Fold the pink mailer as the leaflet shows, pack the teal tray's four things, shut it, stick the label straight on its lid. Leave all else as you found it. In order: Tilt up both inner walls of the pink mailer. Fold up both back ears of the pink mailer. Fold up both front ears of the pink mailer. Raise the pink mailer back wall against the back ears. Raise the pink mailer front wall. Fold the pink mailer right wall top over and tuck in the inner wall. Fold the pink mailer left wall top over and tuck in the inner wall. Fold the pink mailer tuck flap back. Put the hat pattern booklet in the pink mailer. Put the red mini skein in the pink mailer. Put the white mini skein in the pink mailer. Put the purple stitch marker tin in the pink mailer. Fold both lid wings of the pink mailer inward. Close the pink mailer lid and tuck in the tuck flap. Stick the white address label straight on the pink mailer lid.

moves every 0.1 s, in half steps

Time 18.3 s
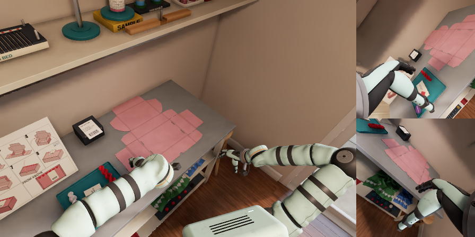C547 R582718386500600500437500577081t513490603i518589604m503590605e637624333 L488678345500600500563500422080t513510603i518411604m503410605e454624270

R501496498 L499496496
R501490496 L501492496
R499478496502500501500e504486501 L501478496502500501500e510478495
R499464496e513478506 L502462494e515456490
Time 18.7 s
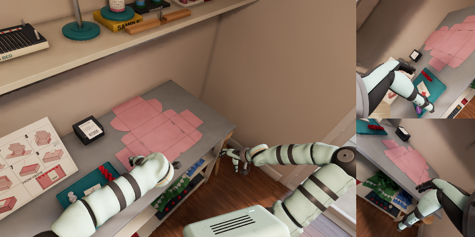C547 R582715386500600501437500577081t513490603i518589604m503590605e637622332 L488675345500600500563500422080t513510603i518411604m503410605e455622269

R504452495e511464505 L502450492e518446488
R504444495e499452502 L502446494e518448488
R501446496e499454502 L499448496e515452490
R498456499e509466507 L497456497e512456493
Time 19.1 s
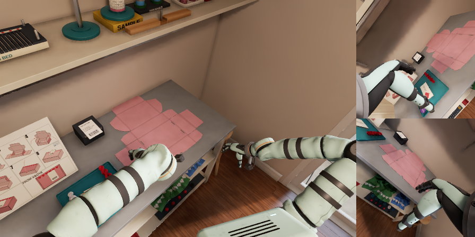C547 R583705385500600501437499577081t513490603i518589604m503590605e638611331 L489665344500600500563501422080t513510603i518411604m503410605e459610266

R498460499e512472508 L498462499e512460495
R499458498e509468505 L500460500e512460495
R501458498e511470505 L499460498e512460495
R501458498e513472506 L499460496e509460496
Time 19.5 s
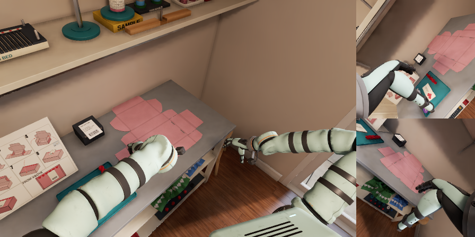C547 R583695386500600500437500577081t513490603i518589604m503590605e640604332 L489655345500600500563500422080t513510603i518411604m503410605e461601265

R499460496e512472508 L499460498e509460496
R499460498e512472508 L499460498e511460499
R498466499e516482511 L498468499e508462500
R499480498e517492513 L498482499e508472502
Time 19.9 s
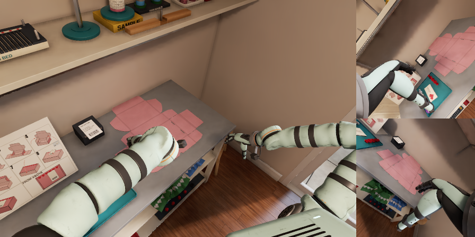C547 R582688386500600500437500577081t513490603i518589604m503590605e642598333 L489648345500600500563500422080t513510603i518411604m503410605e463592264

Re509500511 Le503488503
R501498498 L499498498
hold
R499494498500500500500 L497494495500500500500
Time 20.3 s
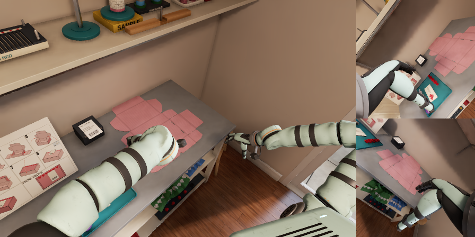C547 R582688386500600500437500577081t513490603i518589604m503590605e644598335 L488648345500600500563500422080t513510603i518411604m503410605e463590264

R499494496 L499494496
B501499500
L501496496 B503494501
B508487502
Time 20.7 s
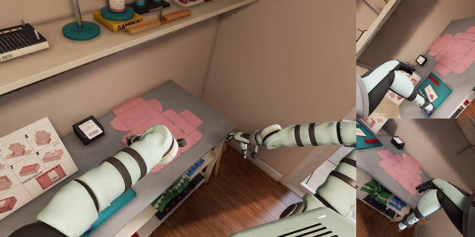C547 R582688387500600501436500577081t513490603i518589604m503590605e644598336 L489648346500600500563500423080t513510603i518411604m503410605e464590265

B513480502
B517473503
B521466504
B526459505
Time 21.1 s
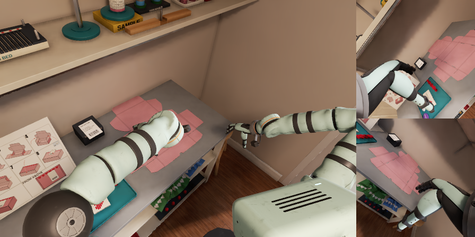C547 R586688402500600500436500577081t513490603i518589604m503590605e647598349 L492648360500600500564500423080t513510603i518411604m503410605e468590277

B529454506
B531450506
B534447506
B536444507
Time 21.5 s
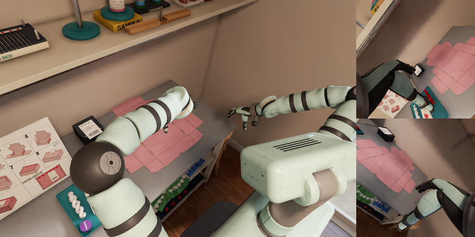C547 R592688428500600500434500575081t513490603i518589604m503590605e653598375 L499648385500600500565500424080t513510603i518411604m503410605e476590300

B536443507
B536442507
B537442507
B536443507
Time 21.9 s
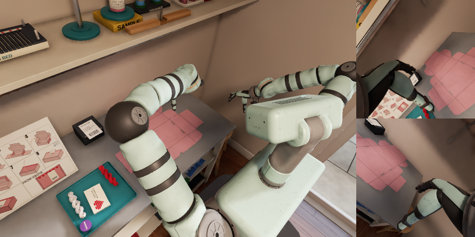C547 R597688458500600500433500574081t513490603i518589604m503590605e660598406 L506648412500600500567500426080t513510603i518411604m503410605e484590327

B534446507
B532449506
B529453505
B526458505
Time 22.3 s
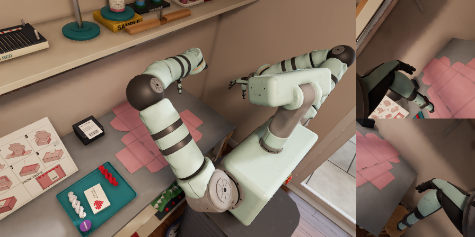C547 R601688481500600500431500573081t513490603i518589604m503590605e666598433 L510648434500600500568500427080t513510603i518411604m503410605e491590350

B523464505
B519471504
B514478503
B509485502
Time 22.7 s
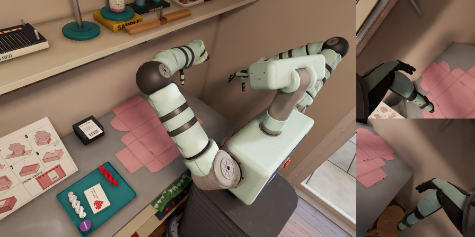C547 R603688498500600500430500572081t513490603i518589604m503590605e668598449 L513648449500600500569500428080t513510603i518411604m503410605e494590364

B505492501
hold
hold
hold
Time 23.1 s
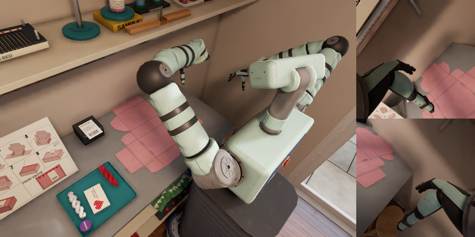C547 R603688498500600500430500572081t513490603i518589604m503590605e669597452 L513648449500600500569500428080t513510603i518411604m503410605e495590366

hold
hold
hold
hold
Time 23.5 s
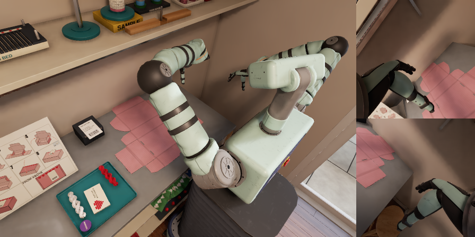C547 R604688499500600500430500572081t513490603i518589604m503590605e669598452 L513648450500600500569500428080t513510603i518411604m503410605e495590367

hold
hold
E511507
E535523
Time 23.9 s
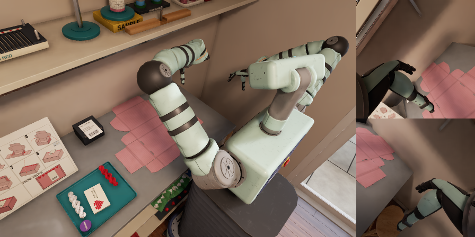C547 R603688498500600500430500572081t513490603i518589604m503590605e669598452 L513648450500600500569500428080t513510603i518411604m503410605e495590367

E565542
L501498498 E583553
E580551
E555536
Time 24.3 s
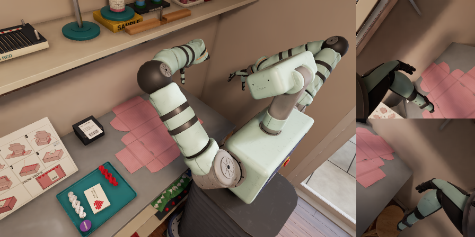C547 R604688499500600500430500572081t513490603i518589604m503590605e669598452 L513648450500600500569500428080t513510603i518411604m503410605e495590367

hold
hold
hold
hold
hold
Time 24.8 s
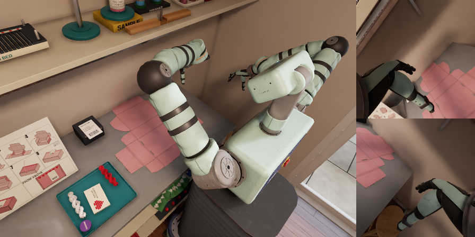C547 R604688498500600500430500572081t513490603i518589604m503590605e669598452 L513648450500600500569500428080t513510603i518411604m503410605e495590367

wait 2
Li499500500m500504500
Li498500500m500524497
Li496500500m501545480
Li496500500m501546466
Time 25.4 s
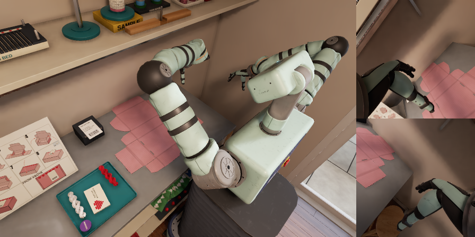C547 R603688498500600500430500572081t513490603i518589604m503590605e669598452 L513648450500600500569500428075t513510603i516411604m504434602e495590367

Lm501529461
Lm501511475
hold
Lm500501496
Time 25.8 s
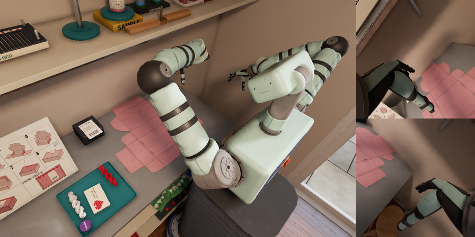C547 R603688498500600500430500572081t513490603i518589604m503590605e669598452 L513648450500600500569500428060t513510603i513412604m505463564e495590367

hold
Ri499500500m500496500 Lm500500499
Ri498500500m500476497
Ri496500500m501455480
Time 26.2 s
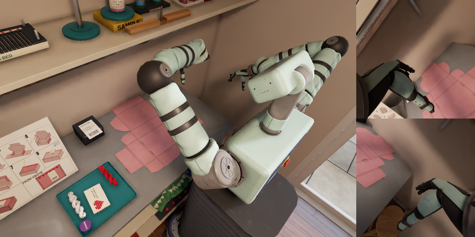C547 R603688498500600500430500572080t513490603i517589604m503576604e669598452 L513648450500600500569500428060t513511603i513412604m505463563e495590367

Ri496500500m501454466
Rm501471461
Rm501489475
hold
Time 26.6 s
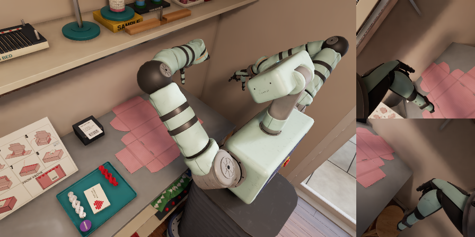C547 R603688498500600500430500572060t513490603i513588604m505537565e669598452 L513648450500600500569500428060t513511603i513412604m505463563e495590367

Rm500499496
hold
Rm500500499 L503498497500500497500
L511504497501498490500
L523510500502496477500e493512504
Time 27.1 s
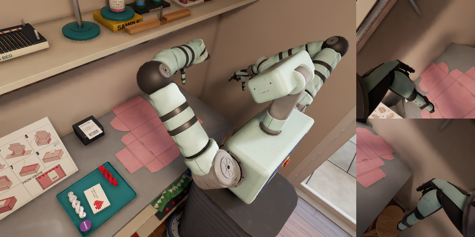C547 R604688498500600500430500572060t513489603i513588604m505537563e669598452 L515649450503600500570498428060t513511603i513412604m505463563e495591367

L537514502501492465500e489516506
L550516503502488452500e483526509
L562514505503484439500e478532509
L572508506502478426500e473540508
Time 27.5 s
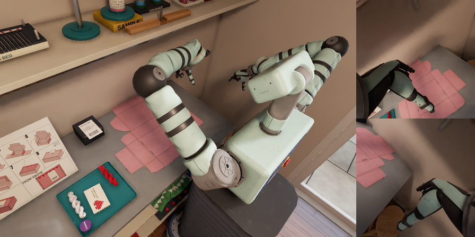C547 R604688498500600500430500572060t513489603i513588604m505537563e669598452 L526652452537593503571474435060t513511603i513412604m505463563e491596369

L581492509499472415500e470546508
L582474513496466404500e468556508
L574452519491460391500e465562505
L557432525485454380500e463568501
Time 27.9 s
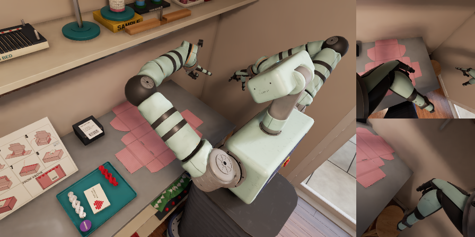C547 R604688498500600500430500572060t513489603i513588604m505537563e669598452 L543648455581556515555433450060t513511603i513412604m505463563e485606370

L530410532478448373500e463576498
L496398538468444363500e465582496
L457392545459444355500e467586493
L413400550455444348500e469594486
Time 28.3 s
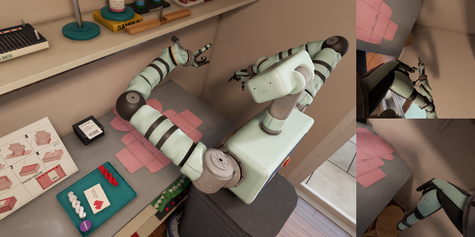C547 R603688498500600500430500572060t513489603i513588604m505537563e669598452 L545623466577466554472406480060t513511603i513412604m505463563e478622369

L375424552448446341500e474600486
L347460549444448334500e481606485
L337508539441450331500
L346560527441452337500
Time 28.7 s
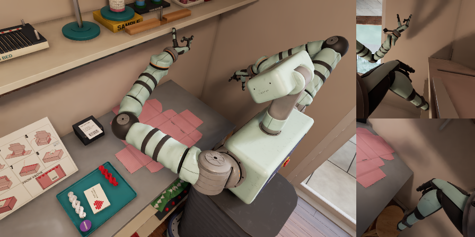C547 R603688498500600500430500572060t513489603i513588604m505537563e669598452 L517612477500451587406471483053t504504604i513412604m505463563e473643366

L345612520438452351500t517520499
L329670516434454364500t529542504e512608479
L498488520510510521500t526531502i500503501e500480508
Lt509505500e493438513
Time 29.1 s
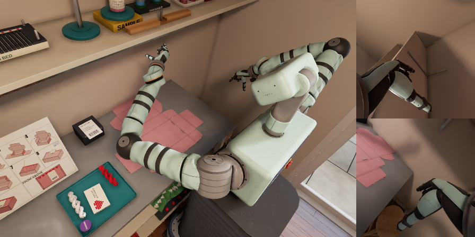C547 R602688498500600500430500572060t513489603i513588604m505537563e669599453 L495628479456494590414532460060t510511603i513413605m505463563e474656363

Lt503496502
L524486484501502501500
Lt499497501
hold
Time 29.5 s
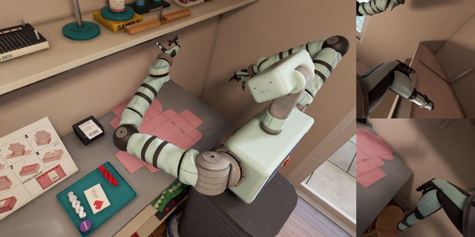C547 R604688498499600501430499572060t513489603i513588604m505537563e669597452 L503621478462483591409522466055t513507604i513415605m505463563e474653364

R489502506501498499500
R483506517503494497500e509526517
R485512524504490499500e516544524
R483516529507486498500e520562534
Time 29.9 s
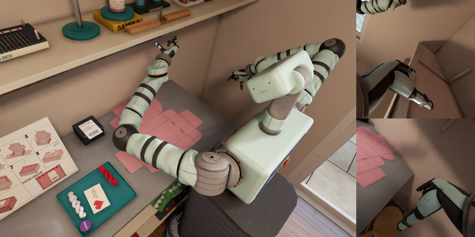C547 R601690502501600502427499569060t513489603i513588604m505537563e671603455 L500623479462484591409522466054t513506605i513415605m505463563e474653364

R479520530508482497500e522580541
R471528533508478497500
R458540532506472497500
R447550526504468496500
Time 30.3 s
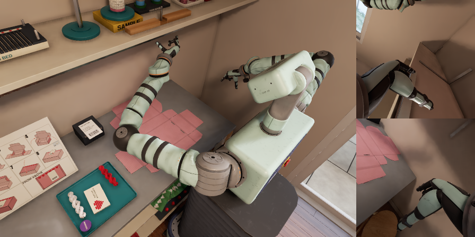C547 R595697509502600507417498555060t513489603i513588604m505537563e674624465 L502622478462484591409522466054t513506605i513415605m505463563e474653364

R437558517501464496500e478638546
R428560503497458497500e461642537
R422562486496452499500e445642528
R415562470494450503500e435636515
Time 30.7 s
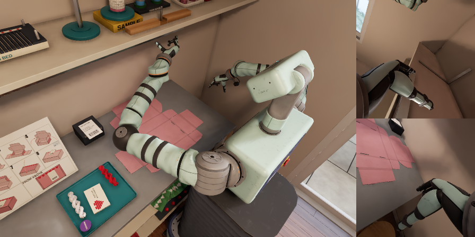C547 R580711511503600505404501526060t513489603i513588604m505537563e666654473 L501622479462484591409522466054t513506605i513415605m505463563e474653364

R410556455493448507500e425624505
R409548445495446511500e419608497
R411542439495448514500e418592490
R420532439495454514500e423576487
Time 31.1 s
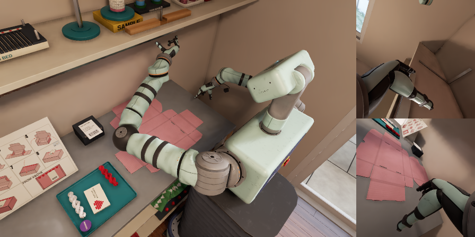C547 R560723500494600499401494487060t513489603i513588604m505537563e649678473 L501622478462484591409522466054t513506605i513415605m505463563e474653364

R433522443495460514500e433558486
R448514453496470513500e446542487
R467504468499480510500e463526489
R484500482500490506500
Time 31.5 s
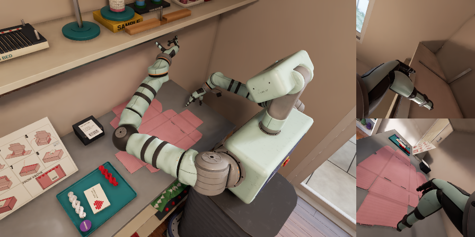C547 R548727491487599494407486465060t513489603i513588604m505537563e638688470 L501622478462484591409522466054t513506605i513415605m505463563e474653364

hold
hold
hold
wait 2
R501494496
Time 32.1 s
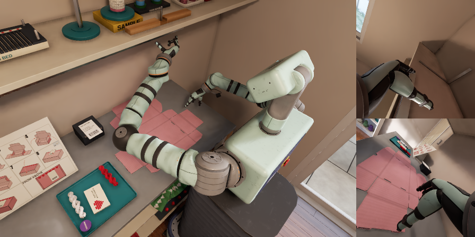C547 R547727490485599494409484463060t513489603i513588604m505537563e638688470 L501622478462484591409522466054t513506605i513415605m505463563e474653364

R503494494
hold
hold
R504508501t500501500i500499500 L490494504
